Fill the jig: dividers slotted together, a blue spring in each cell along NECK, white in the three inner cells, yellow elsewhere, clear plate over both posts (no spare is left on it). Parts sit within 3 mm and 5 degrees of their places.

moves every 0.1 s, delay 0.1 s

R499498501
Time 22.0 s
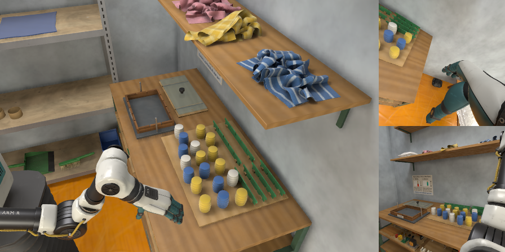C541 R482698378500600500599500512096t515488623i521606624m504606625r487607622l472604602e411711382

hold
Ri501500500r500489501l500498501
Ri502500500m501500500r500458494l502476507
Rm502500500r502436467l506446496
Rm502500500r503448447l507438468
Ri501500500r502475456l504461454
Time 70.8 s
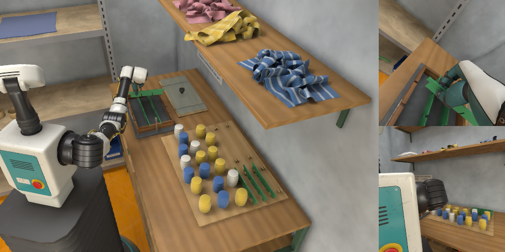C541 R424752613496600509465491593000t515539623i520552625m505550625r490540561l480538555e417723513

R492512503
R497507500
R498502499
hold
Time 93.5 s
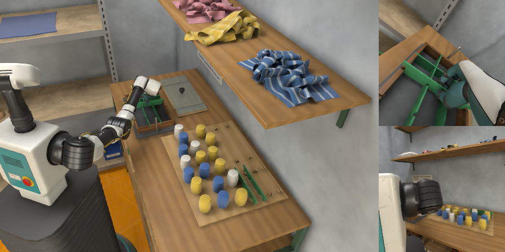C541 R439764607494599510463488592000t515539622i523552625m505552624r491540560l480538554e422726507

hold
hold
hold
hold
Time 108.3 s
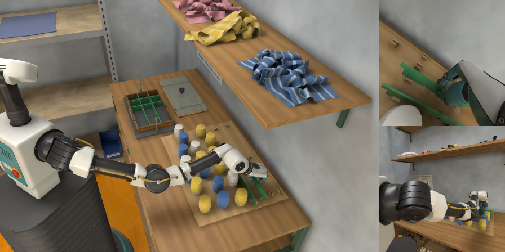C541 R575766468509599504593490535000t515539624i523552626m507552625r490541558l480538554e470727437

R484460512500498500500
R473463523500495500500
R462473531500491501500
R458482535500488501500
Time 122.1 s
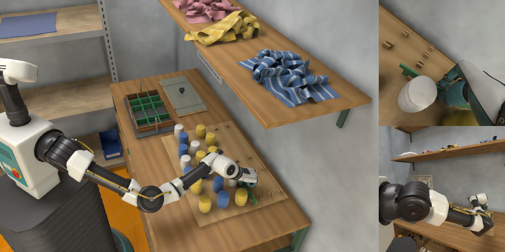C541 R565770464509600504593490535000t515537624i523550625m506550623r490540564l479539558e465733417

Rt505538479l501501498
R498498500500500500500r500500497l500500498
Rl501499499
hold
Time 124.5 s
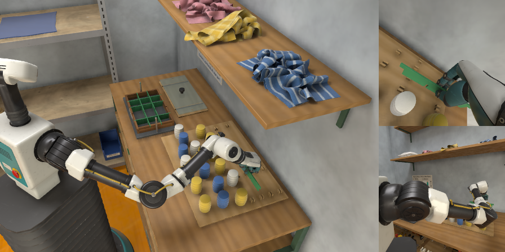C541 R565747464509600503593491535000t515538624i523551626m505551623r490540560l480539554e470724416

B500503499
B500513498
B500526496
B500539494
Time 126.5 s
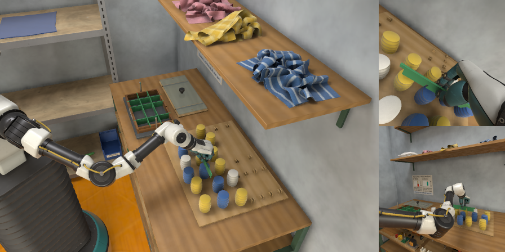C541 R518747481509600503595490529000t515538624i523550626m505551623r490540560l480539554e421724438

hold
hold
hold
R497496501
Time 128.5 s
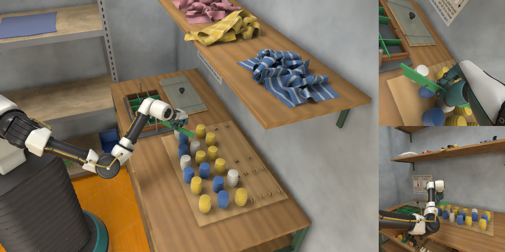C541 R486742529505600508555491583000t515538624i523550626m505551623r490540560l480539554e418735459

R474498538500481500500
R474498538500481500500
R475497538501480500500
R475497538501480500500
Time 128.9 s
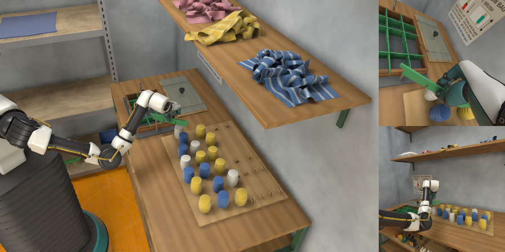C541 R476742545503600509530491595000t515538624i523550626m505551623r490540560l480539554e416737474

R474498538500480500500
R474498538500481500500
R474498538500481500500
R474498539500480500500
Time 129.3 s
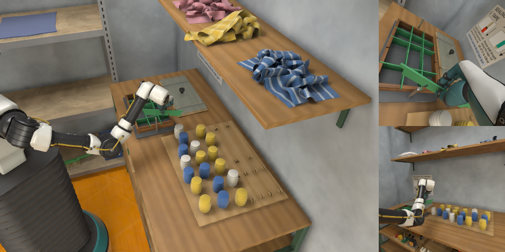C541 R466742560500600510504490599000t515538624i523550626m505551623r490540560l480539554e413735488

R474497539500480500500
R473498540501481500500
R472501543501483500500
R471506544500485500500
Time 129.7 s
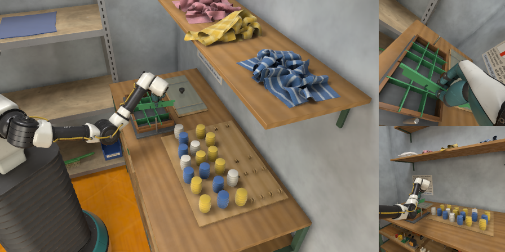C541 R456742576497600510477490597000t515538624i523550626m505551623r490540560l480539554e408728503

R473514539500490499500
R478521530500495499500
R487524518
R493522508
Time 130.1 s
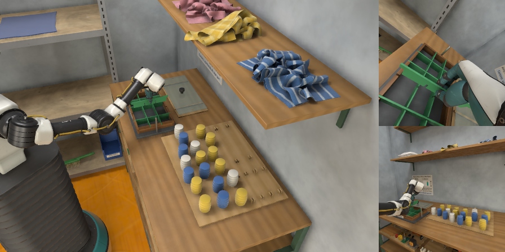C541 R446749590497600509465491593000t515538624i523550626m505551623r490540560l480539554e402724514

R497519502
R498515500
R498508500
hold
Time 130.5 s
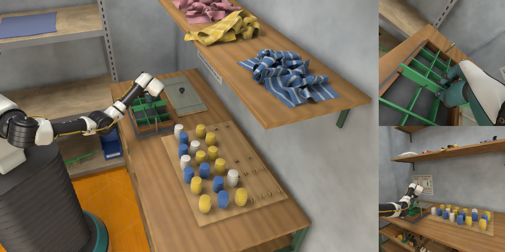C541 R446757592497600509465490593000t515538624i523550626m505551623r490540560l480539554e400726515

hold
R499497499
hold
hold
hold
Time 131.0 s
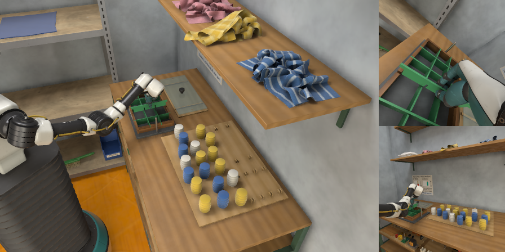C541 R445757592497600509465490593000t515538624i523550626m505551623r490540560l480539554e400726515

R498499501499500500500
R496500502497501499500
R495501504496502499500
R496502503497501499500
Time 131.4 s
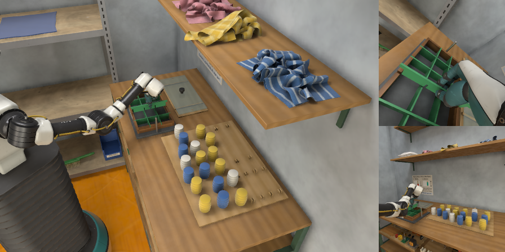C541 R445758592497600507466493594000t515538624i523550626m505551623r490540560l480539554e399725515

R497503501
R498504499
R498505499
R499504500
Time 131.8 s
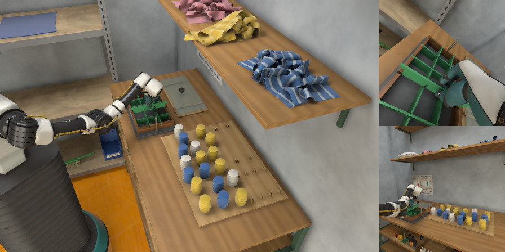C541 R445759593498600505466495594000t515538624i523550626m505551623r490540560l480539554e398725517

R498504500
R498504500
R498505499
R499505499
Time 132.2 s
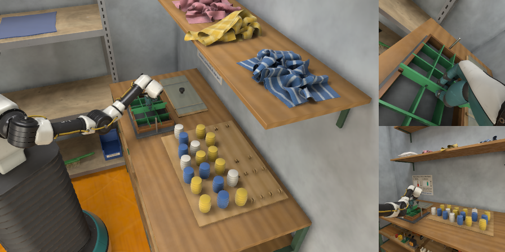C541 R445762593498600505466495594000t515538624i523550626m505551623r490540560l480539554e398726517

R499504499
R498504499
R498504499
R498505500
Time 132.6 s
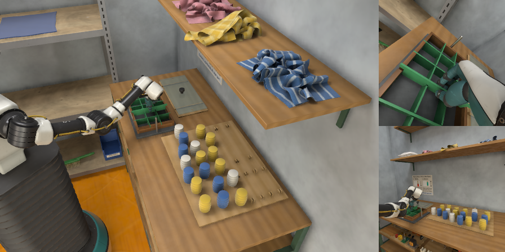C541 R445765593498600505466495594000t515538624i523550626m505551623r490540560l480539554e398726516

R498504500
R498504500
R498504499
R499505499
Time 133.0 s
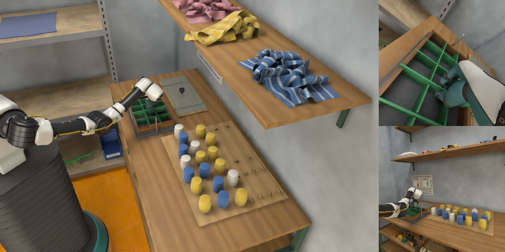C541 R445767593498600505466495594000t515538624i523550626m505551623r490540560l480539554e398727516

R499505500
R499502500
hold
hold
Rt503526488i496487494m500491495l500499500
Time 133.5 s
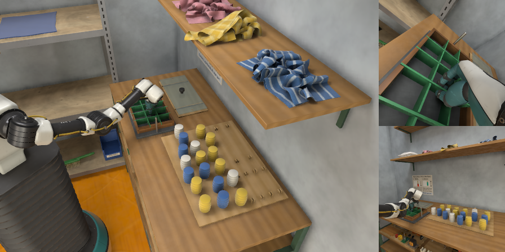C541 R445769593498600505466495594000t515538624i523550626m505551623r490540560l480539554e398727516

Rt501506498i499497499m500498499l500499500
Rt500498500i501501500m500501500l500501500
Rt500496500i502504500m500503500l500501500
Rt500494500i501508500m500507500r500500501l500501501
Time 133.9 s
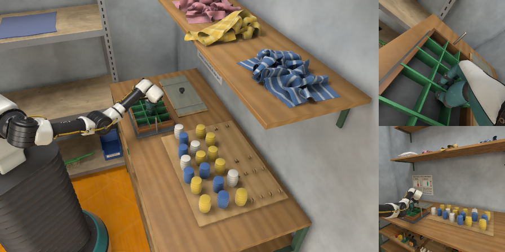C541 R445769593498600505466495594002t514536624i523552626m505552624r490540559l479539554e398727516

Rt500482500i501524499m500517501r500500503l500500503
Rt501472500i500530499m500531501r500500504l500500503
Rt501471500i500532499m501533501r500500504l500500503
hold
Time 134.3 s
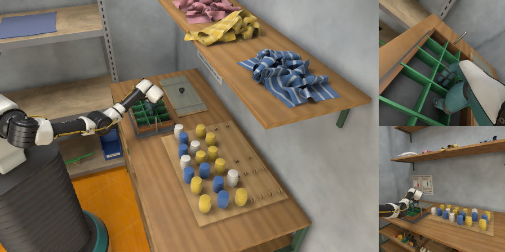C541 R445769593498600505466495594047t515515624i524578625m505576625r490540563l478539557e398727516

Rt500491500i500510500r500500502l501500502
Rm501507500r500500502
Rm501507500
Rm500507500l500500501
Rm500508500
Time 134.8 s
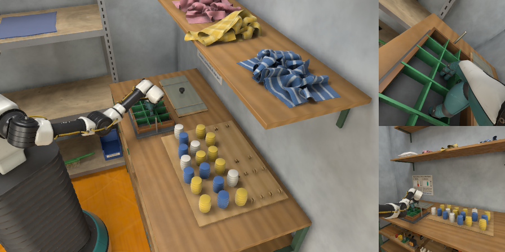C541 R445770592498600505466495594075t515501624i524592625m506588625r490540566l479539559e398727516

R497495501m500508500
R497486501m500509500
R498476501
R500465497m501508499
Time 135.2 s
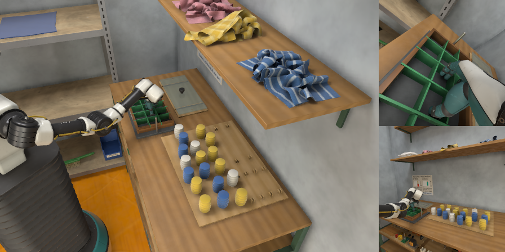C541 R445767592498600505466495594077t515501624i524592625m506594626r490540566l479539560e398727516

R506462488500502500500m500499500
R516465473500507500500m500496500
R524473461500512500500m500495500
R527484456499516501500m500497500
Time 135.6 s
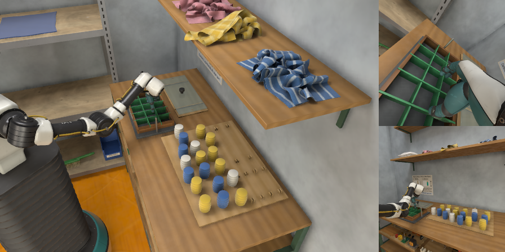C541 R449754586499600505472495596078t515501624i524592625m506595625r490540566l479539560e400727514

R526491458499519501500
R525496459499520501500
R524497459500521500500
R524497459500521500500
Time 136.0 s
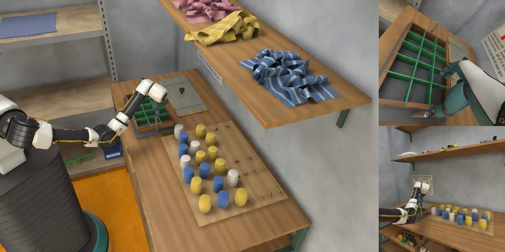C541 R461751569499600505497495600077t515501624i524592625m507593625r490540566l479539560e406734501

R523497460500520500500
R523497460499520501500
R522498461499520501500
R522498461499521500500
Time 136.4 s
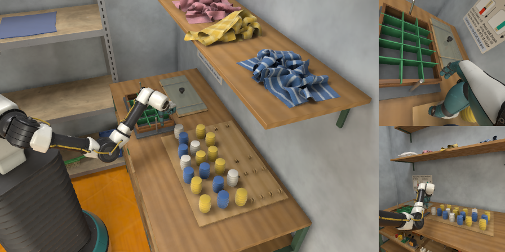C541 R471750553499600505526496596077t515501624i524592625m507593625r490540566l479539560e410739486

R521498461500521500500
R520497461500521500500
R519497462500520500500
R518497463499520500500
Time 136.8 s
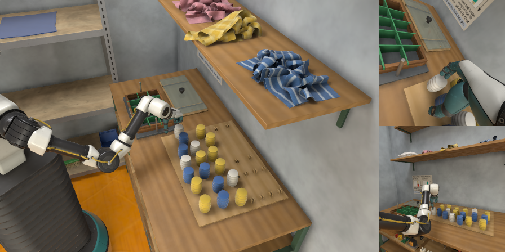C541 R480750538500600505553496585077t515501624i524592625m507593625r490540566l479539560e413740472

R518497463499520500500
R518497463499521500500
R517498463500521501500
R516498463500521501500
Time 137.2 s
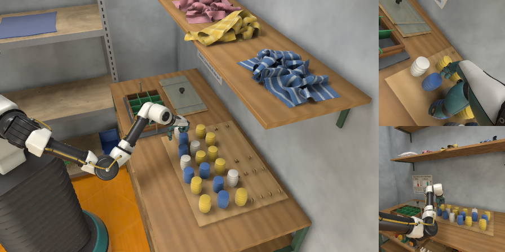C541 R489750523501600504574497567077t515501624i524592625m507593625r490540566l479539560e415739460

R515497464499520500500
R514497465499520500500
R513497465499521500500
R513497465499521500500
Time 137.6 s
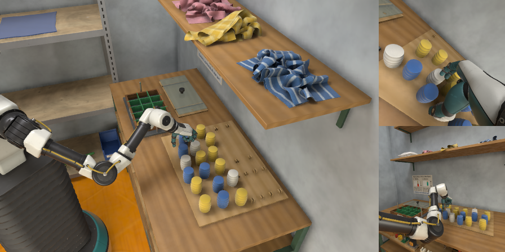C541 R495750511501600503589498547077t515501624i524592625m507593625r490540566l479539560e417736451

R512497466499520500500
R512497466499520500500
R511498466500521500500
R510498467500521500500
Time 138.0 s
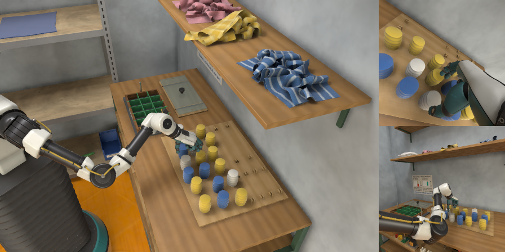C541 R501749496501600502599498516077t515501624i524592625m507593625r490540566l479539560e417733444

R509498467499521501500
R508497468499520501500
R508497467499520500500
R509497464499520500500
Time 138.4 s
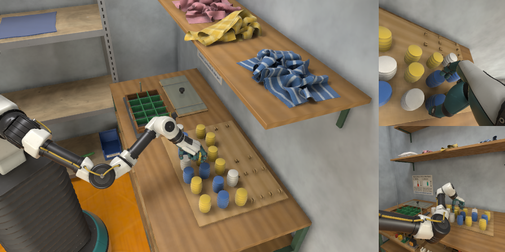C541 R506749482501600502599499487077t515501624i524592625m507593625r490540566l479539560e418730441

R509497462500521500500
R509496460500521500500
R509497459499520500500
R510497457499519500500
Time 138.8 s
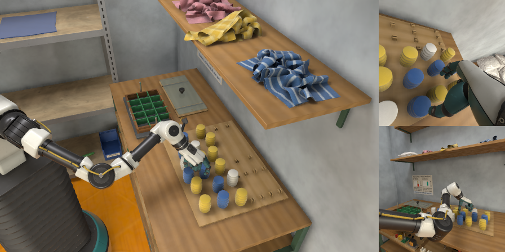C541 R510749469501600501593500463077t515501624i524592625m507593625r490540566l479539560e419727438

R510498455499518501500
R510498455499514501500
R510499457499510500500
R508499462499506499500
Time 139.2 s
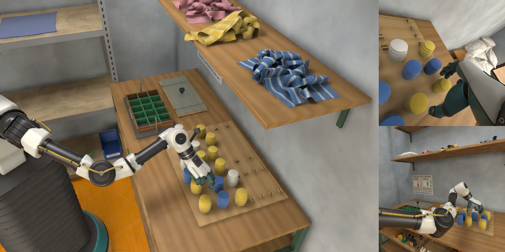C541 R516749450499600500580501440077t515501624i524592625m507593625r490540566l479539560e421723438

R506501471500504499500
R503502479
R501503486
R500502493
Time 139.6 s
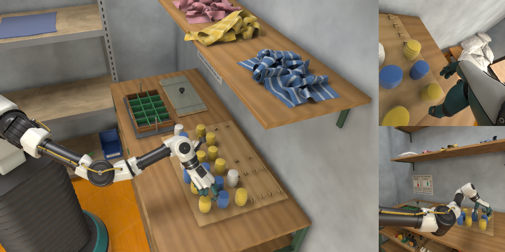C541 R519750439500600500577500436077t515501624i524592625m507593625r490540566l479539560e421720436

hold
hold
R497498500
hold
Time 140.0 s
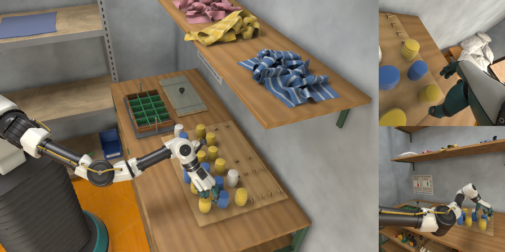C541 R519751438500600500577500436077t515501624i524592625m507593625r490540566l479539560e421720435

hold
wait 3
R497498500
hold
hold
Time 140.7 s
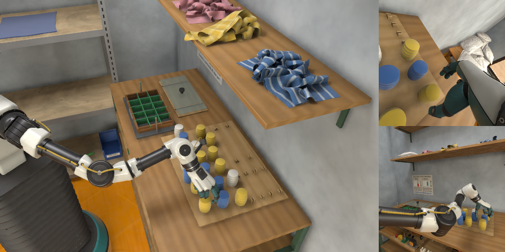C541 R519751438500600500577500436077t515501624i524592625m507593625r490540566l479539560e421720435

R497508500t500502500i500497500m500498500
R498519499t500505500i500494500m500495500
R498524499i500494500
R498521499t500505500i500494500m500495500
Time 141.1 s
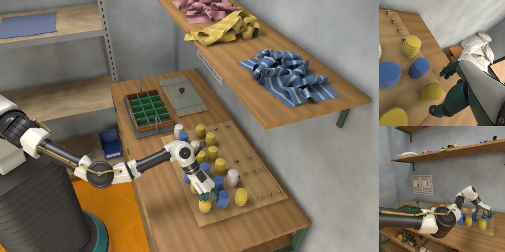C541 R519756437500600500577500436070t515504624i524588625m506590625r490540566l479539560e421721435

R498516499t500504500i500494500m500495500
R498511499t500504500i500494500m500495500
R497505500t500504500i500495500m500495500
R497501500t500504500i500495500m500495500
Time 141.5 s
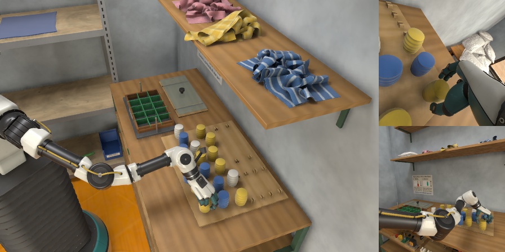C541 R519763437500600500577500436059t515509624i524581625m506584625r490540566l479539560e420724436

Rt500504500i500495500m500495500
Rt500504500i500495500m500495500
Rt500504500i500495500m500495500
Rt500504500i500495500m500495500
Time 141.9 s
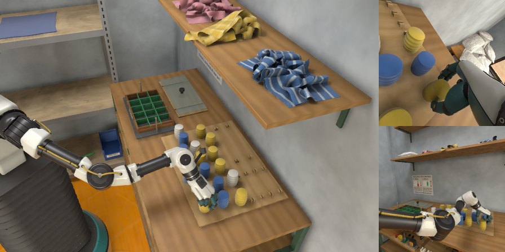C541 R519763437500600500577500436049t515513624i524576625m506578625r490540566l479539560e420724436

Rt500499500i500501500m500495500
Rm500495500
Rt500502500i500499500m500499500
Rt500509499i500496499m500498499r500500499l500501499
